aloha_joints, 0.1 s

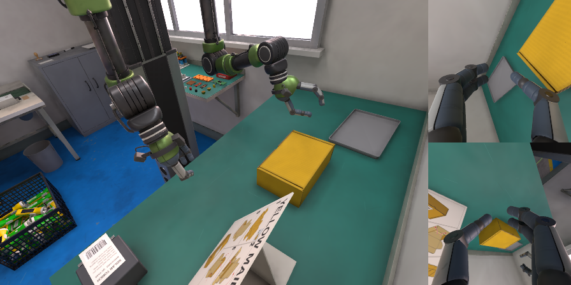R joints 19 -14 132 7 -90 -154, 385 -257 197, -2 41 -91, -80 55 26, 26, tips 0 -22 145, 12 21 146, -12 21 146. L joints -12 -6 120 -2 -93 35, 552 179 210, 82 22 -53, -45 -34 -83, 38, tips 0 28 145, 12 -27 147, -12 -27 147. Torso joints 721. Base. Camera 745 -477 602, -57 52 -63, 74 66 -12
[-0.208, -0.106, 2.087, -0.027, -1.631, 0.608, 0.30, 0.000, 0.028, 0.145, 0.012, -0.027, 0.147, -0.012, -0.027, 0.147, 0.340, -0.239, 2.307, 0.131, -1.563, -2.688, 0.21, 0.000, -0.022, 0.145, 0.012, 0.021, 0.146, -0.012, 0.021, 0.146, 0.721, 0.000, 0.000, 0.000]

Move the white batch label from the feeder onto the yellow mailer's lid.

[-0.147, 0.071, 1.935, 0.256, -1.744, 0.953, 0.30, 0.000, 0.028, 0.145, 0.012, -0.027, 0.147, -0.012, -0.027, 0.147, 0.704, -0.274, 2.298, 0.241, -1.557, -2.750, 0.21, 0.000, -0.022, 0.145, 0.012, 0.021, 0.146, -0.012, 0.021, 0.146, 0.721, 0.000, 0.000, 0.000]
